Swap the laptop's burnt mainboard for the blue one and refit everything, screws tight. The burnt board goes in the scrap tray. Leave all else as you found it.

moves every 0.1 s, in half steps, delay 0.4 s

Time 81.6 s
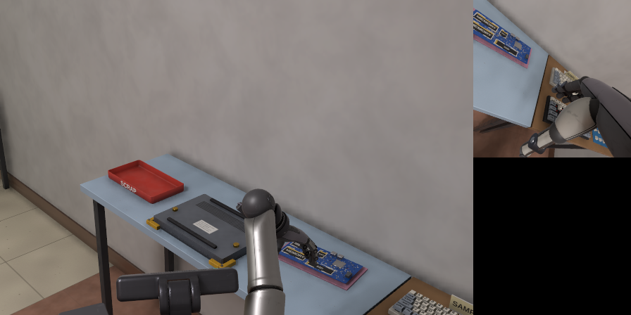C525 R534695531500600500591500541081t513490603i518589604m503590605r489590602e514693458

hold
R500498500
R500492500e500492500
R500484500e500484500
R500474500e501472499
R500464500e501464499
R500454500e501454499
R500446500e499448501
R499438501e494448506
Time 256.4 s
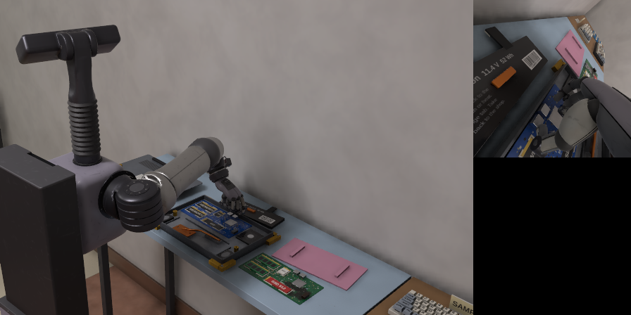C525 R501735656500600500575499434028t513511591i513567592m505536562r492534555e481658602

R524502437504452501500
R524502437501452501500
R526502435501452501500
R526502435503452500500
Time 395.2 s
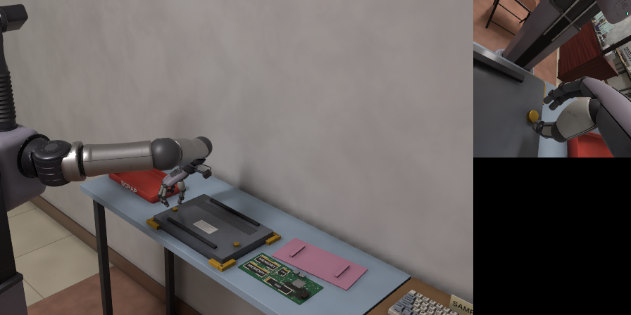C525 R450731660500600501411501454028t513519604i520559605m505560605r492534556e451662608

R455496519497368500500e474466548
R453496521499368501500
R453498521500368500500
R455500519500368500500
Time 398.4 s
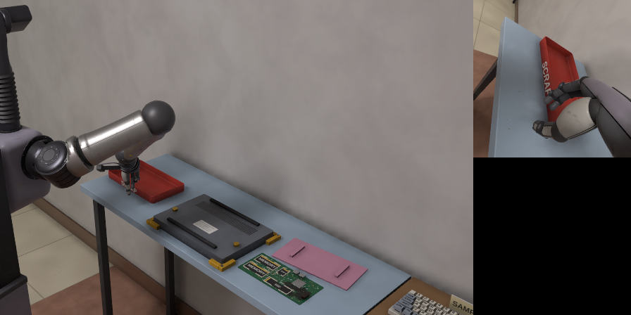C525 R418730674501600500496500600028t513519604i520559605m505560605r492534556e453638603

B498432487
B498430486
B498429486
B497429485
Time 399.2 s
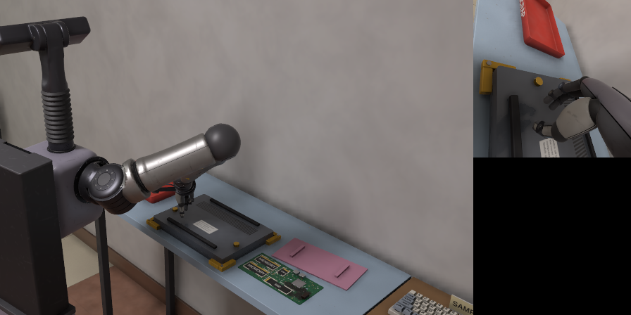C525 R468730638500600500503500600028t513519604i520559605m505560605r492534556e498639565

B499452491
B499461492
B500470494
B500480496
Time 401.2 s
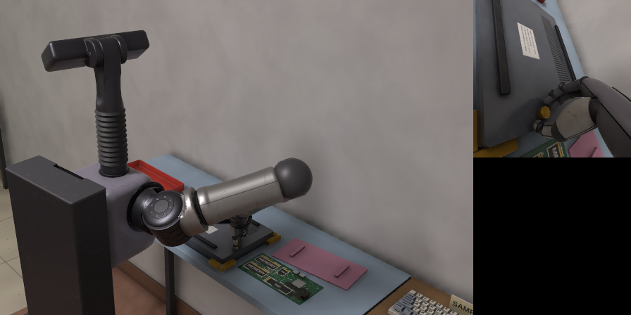C525 R503735609500600500509500600028t513519604i520559605m505560605r492534556e531644535

R496500501500508500500t500504500i500495500m500495500
R496500501500508500500t500504500i500495500m500495500
R497500500500508500500i500495500m500495500
R499498501500516500500t500503500i500495500m500495500
R497500500500554500500t500504500i500498500m500500499
R497500500500600500500i499500500m500501500
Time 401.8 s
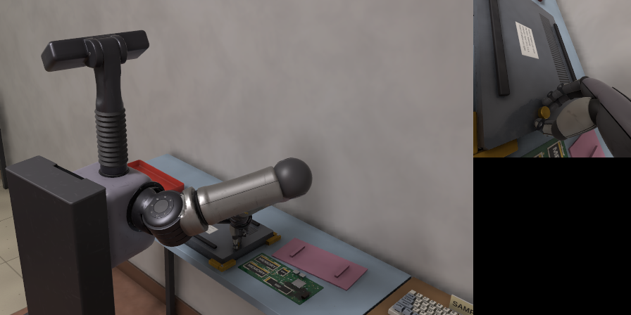C525 R503735609500600500512500599019t513523604i520554605m505554605r492534556e531644536

R497500500500634500500t500503499i499497499m500497499e491536588
R499498501499650499500t501508497i499493498m500492497r500500498
R499498501499654499500t502514495i498490497m499489496
R497498500500654497500t502516494i498491497r500500497e464540609
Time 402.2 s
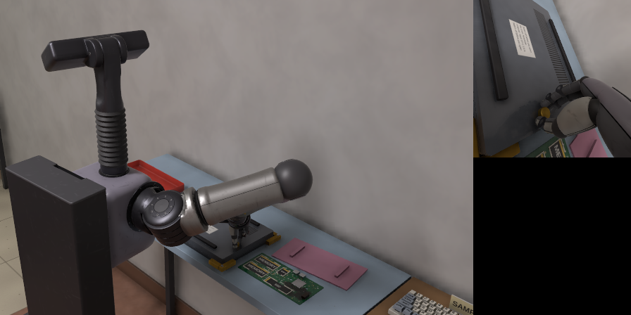C525 R503735609499600500529500596013t513526605i521551606m505552605r492534556e532647539

R497498500500654497500
R497498500499654499500r500500498
R497498500499654499500t503516495r500500498e464532566
R497498500499654499500r500500498e464508555
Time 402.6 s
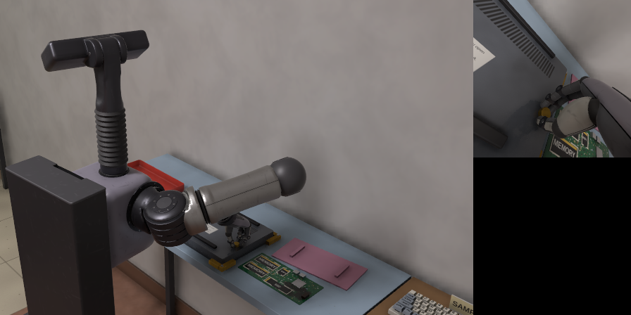C525 R503735609498600500591502542010t512527604i520549605m505550605r492534554e527652557

R497498500499654499500
R497498500500654500500r500500498
R497498500500654500500
R497498500500654500500
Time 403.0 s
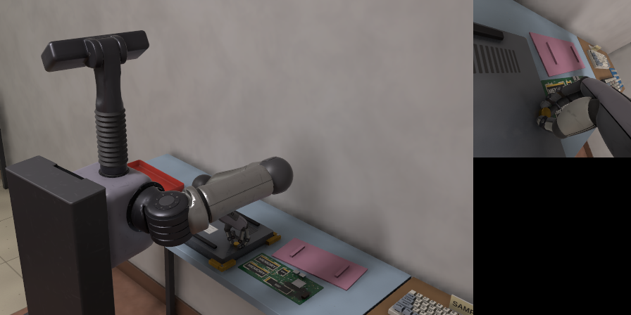C525 R503735609499600500590501456010t512527604i520549605m504550605r492534551e522658568

R497498500499654501500i498491497r500501498
R497498500499654501500
R497498500499654501500
R497498500499654499500e546518418
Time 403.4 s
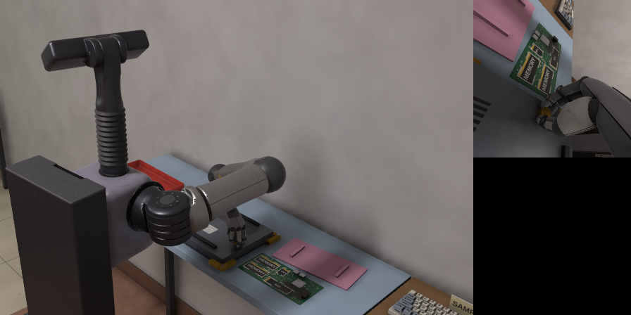C525 R503735609500600500523501403010t513528604i520550605m504550605r492534549e521661570

R497498500499652499500t501515494r499501499
R497498500500652500500
R499498499500654500500
R499498501499646501500
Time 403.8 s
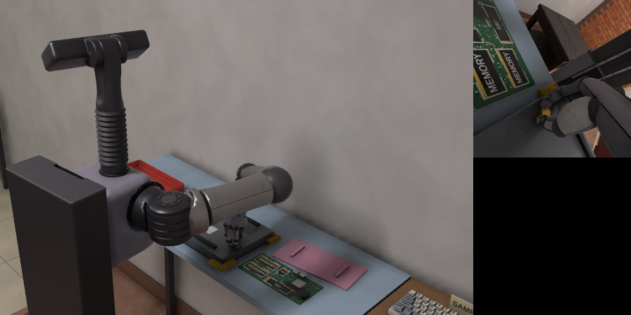C525 R503735609499600500439500421010t513528604i520550606m504550605r492535548e527665561

R499498501500606503500
R499498501500558503500
hold
hold
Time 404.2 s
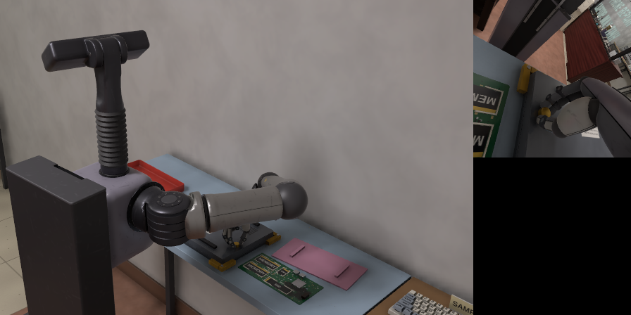C525 R503735609501600500400501496010t513527604i520549605m504550605r491536547e534664543

hold
hold
R499496501501496499500t500508498i499495499m500496499
R499494501501488499500t500499500i500499500m500499500
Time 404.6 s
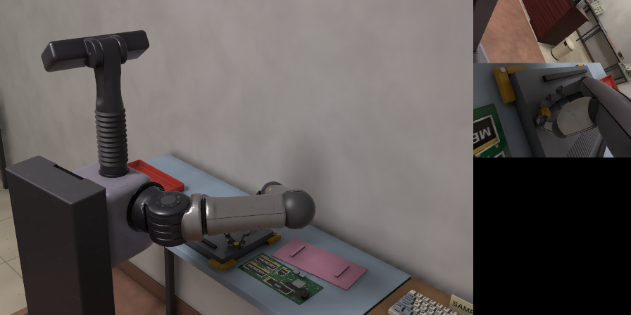C525 R503735609499600500405499531010t513527604i520550606m504550605r491536547e535664537

R499494501501450499500t500498500i500501500m500501500
R499494501499406499500t500497500i500503500m500503500
R499496501499374499500t500497500i500503499m500504499
R497496503500360500500t500495500i500507499m500507499r500499502
R496498501500356500500t500497500i500506499r500499504
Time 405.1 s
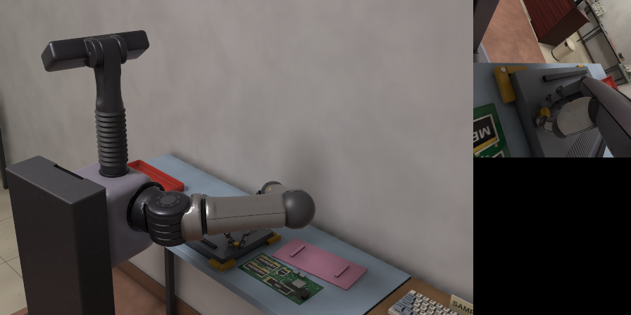C525 R503735609500600500403500524013t513526604i520551606m504551606r491536547e534664539

R496498501500356500500t500498500i500504500m501503500r500500505
R496498499500356500500r501499505
R497498500500356500500r501499504
R497496500499356499500r500499503
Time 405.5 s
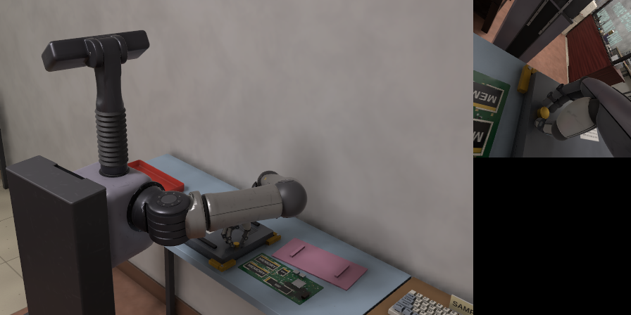C525 R503735609500600501413500451023t513522604i520557605m504557605r491535549e530665555

R496496501499356499500
R496498501499356499500r500500501e473458530
R497498500500356500500r500500501
R497500497500356500500
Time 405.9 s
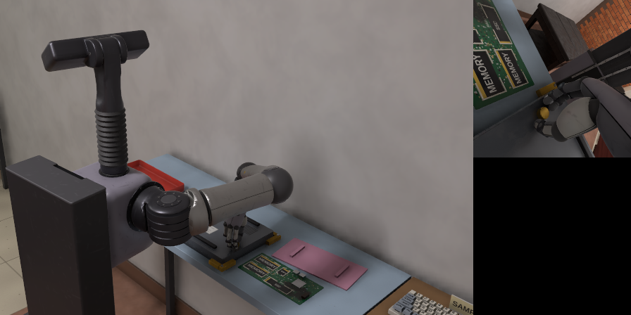C525 R503735609499600501477501403025t512521604i520559605m505558605r492534554e523663567

R497498497500356500500
R497498497500356500500
R497498500500356500500
R497498500500356500500
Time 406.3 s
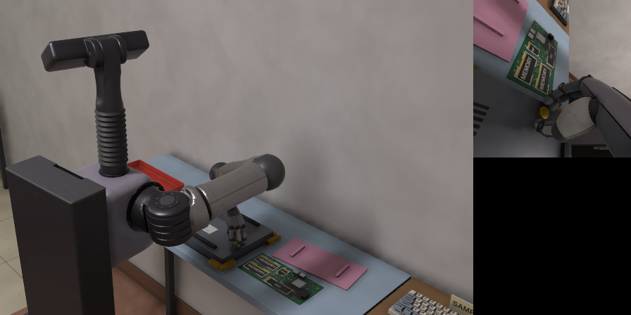C525 R503734610500600500557501418025t512521604i520559605m505558605r491534555e519656571

R497498497500356500500
R497498497500356500500
R497500497500356500500
R497500500501356499500e536476397
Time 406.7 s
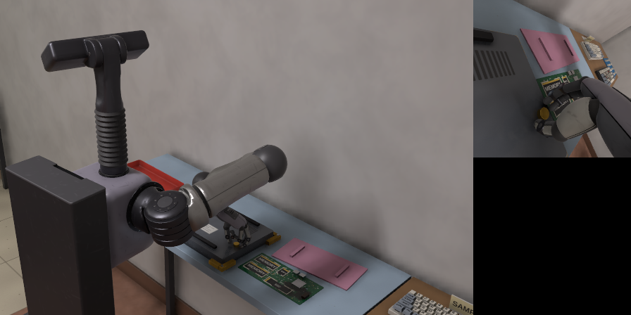C525 R503735609499600500599501486025t512521604i520559605m505558605r491534555e521649566

R499502499501356499500
R499502499501356499500
R499502499501362499500
R499500499500400500500
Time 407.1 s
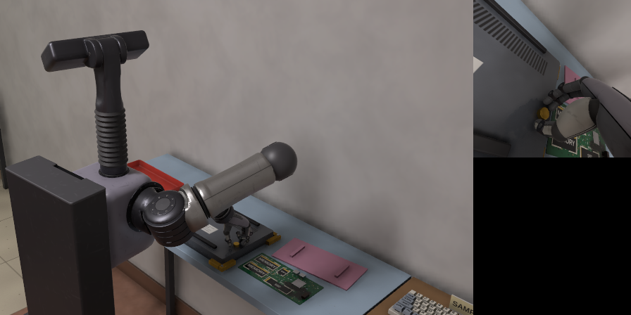C525 R503735609499600500577501564025t512521604i520558605m505558605r491534555e526643553

R497498500
hold
R497498500501496501500
hold
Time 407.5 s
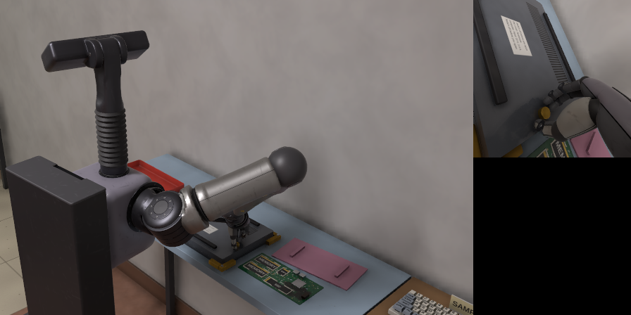C525 R503735609500600500511500599025t512521604i520558605m505558605r491534555e528638540

hold
hold
R497500503499504499500t500504500i500495500m500495500
R496500504499506499500
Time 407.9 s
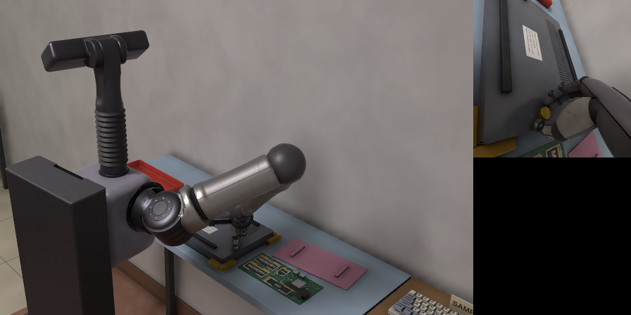C525 R503735609500600500503500600025t512521604i520558605m505558605r491534555e528637540

R496500504499508499500i500495500m500495500
R497498503500508500500t500503500i500495500m500495500
R497498500500508500500t500503500i500495500m500495500e504508496
R497498500500516500500i500495500m500499500
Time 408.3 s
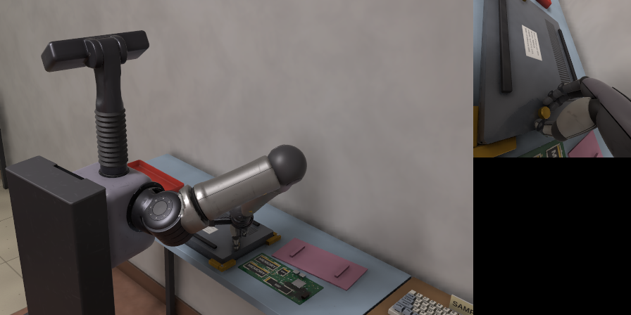C525 R503735609500600500504500600019t513524604i520555605m505555605r491534555e528637540

R497500500500552500500t500498501i500494500
R497500500500592500500t500503499i500498499m500497498
R497500500500624500500t501509497i499496498m500493497r500500498
R497498500499638499500t502515495i498494497m499491497
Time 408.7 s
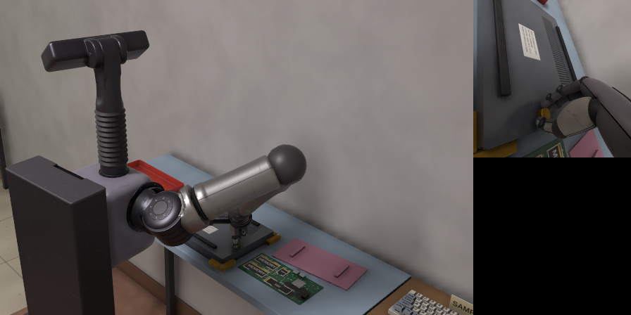C525 R503735609500600500510500600013t513526604i520550606m505552606r491534555e528638540

R497498500499642499500t502516495i498492497m499490496r500500497e474532602
R497498500500644497500t502514495m499490496
R499498499500644497500r500500498
R499498499500642497500t501514495r500500498
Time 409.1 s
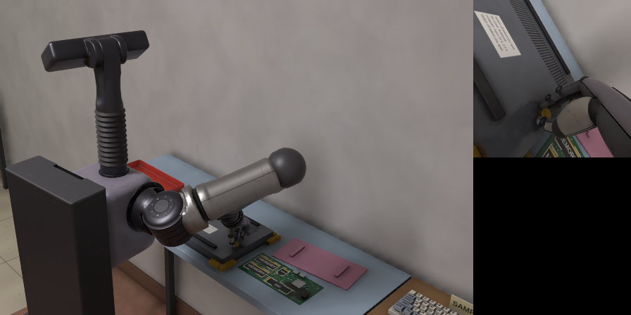C525 R503735609499600500564501577010t513527604i520548605m506552605r491534554e528643549

R496498499499642499500r500500498
R496498499499642499500
R496498499500642500500r500501498
R496498499500642500500e494546520
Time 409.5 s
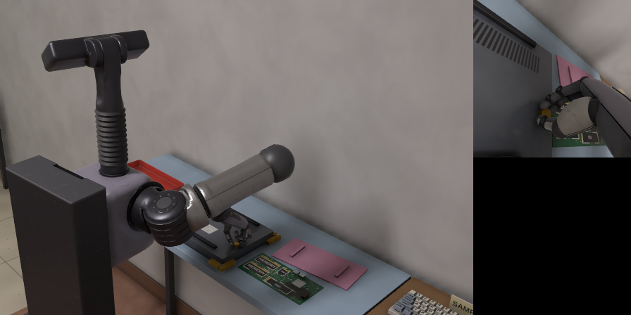C525 R503735610500600500600500505009t513528604i520548605m505551605r491534551e522649564

R494498500500644500500
R494498500500644500500t501513496m500489495r500501498
R494498500500644500500
R494498500500642500500
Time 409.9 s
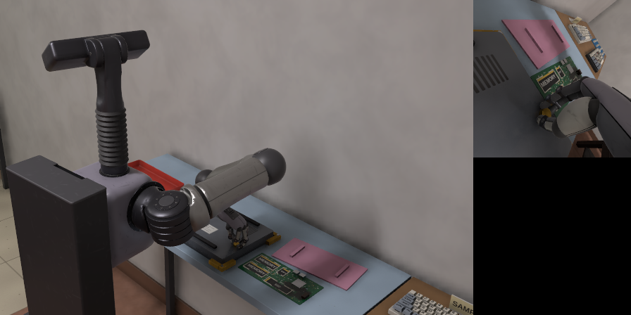C525 R503735610500600500572500430009t513528604i520548605m505551606r491535549e519656571

R496498501500642500500
R496498501500642500500
R496498501501644499500
R497498503501644499500t499514495i498493497
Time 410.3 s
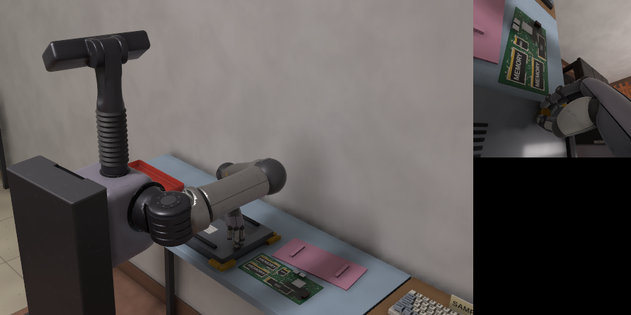C525 R503735609500600499498499400010t514528604i520548605m506551605r491536547e521662570

R497498503501644499500
R497498503503644500500e543502396
R497498503503646500500
R499498504503638500500
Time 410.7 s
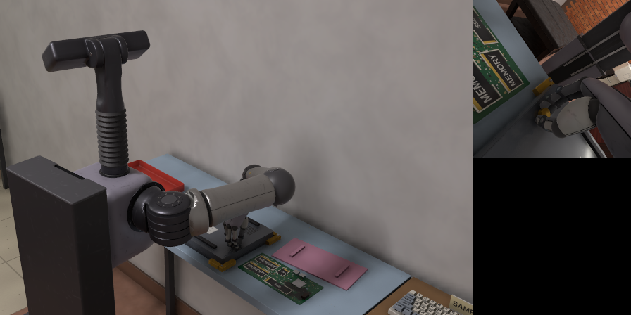C525 R503735609500600499426499433010t514527604i520548605m506550605r491536547e527664561

R499496504503600500500
hold
hold
Rt499515495i499495498m499491496
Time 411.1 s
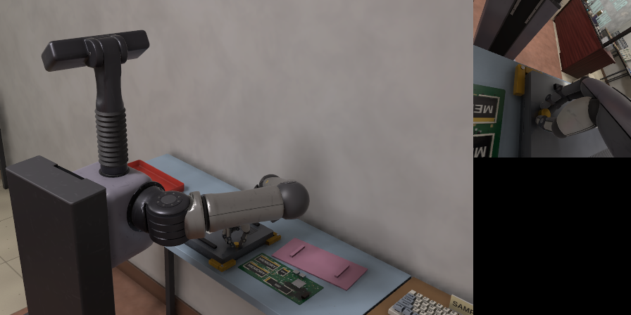C525 R503735609500600499400500508010t513527604i520548605m506550605r491536547e533663543

hold
R500498503501500499500
hold
R500496503t499508498i499497499m499495498
